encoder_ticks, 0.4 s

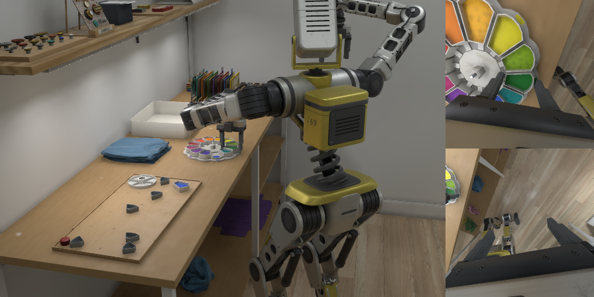R joints -7 127 31 106 -48 97 -149, 341 -317 1154, 0 0 -100, 0 -100 0, 110. L joints 67 19 -77 80 67 -91 11, 487 64 809, 1 0 -100, -73 -69 -1, 65. Torso joints 374. Base. Camera -1305 1032 1588, 83 -43 -36, -47 -88 -2
1969,3498,2398,3251,1501,3153,356,110,2810,2260,1176,2953,2813,1012,2178,65,374,0,0,2048

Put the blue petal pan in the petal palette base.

1969,3498,2398,3252,1501,3153,356,110,2814,2265,1180,2963,2817,1004,2182,70,374,0,0,2048
